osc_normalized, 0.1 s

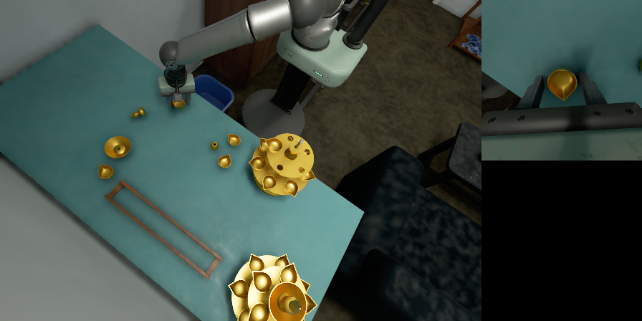R 589 -222 25, 1 0 -100, 78 -63 1, 55. Camera 968 187 808, -39 -12 -91, -58 80 15

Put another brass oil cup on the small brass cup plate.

[0.000, 0.001, -0.002, 0.001, 0.000, 0.014, 0.72]
